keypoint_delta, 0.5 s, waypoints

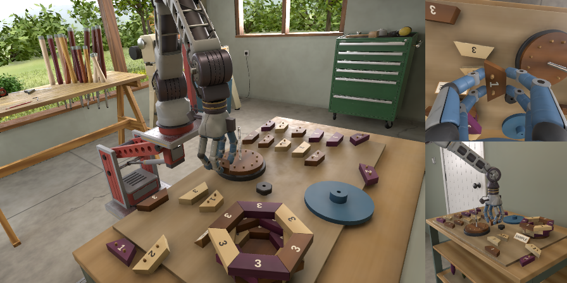R -12 362 622, 0 100 2, 56 -1 83, 31, tips 18 -24 146, 18 23 146, -18 24 146, -18 -24 146. Base. Camera 472, -4 43 90, 100 8 0

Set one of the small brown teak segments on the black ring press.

R552517548522501510476500497t500508498i500488496m500488496r500513496 B500500500
